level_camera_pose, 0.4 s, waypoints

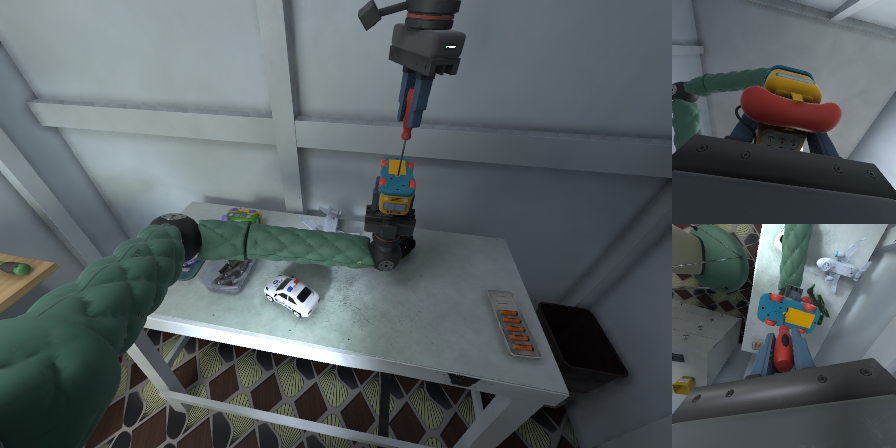R 122 150 464, -3 100 3, -34 -4 94, 22. L 123 298 489, 0 -100 -1, -99 0 16, 57. Base. Head 9 39. Camera 689, 0 64 77, 100 0 0
R530538366497600503466496594022 L531574372500400499401500516057 B500500500 E500500

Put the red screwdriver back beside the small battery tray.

R531533366498600503464496593000 L531574372500400499401500516047
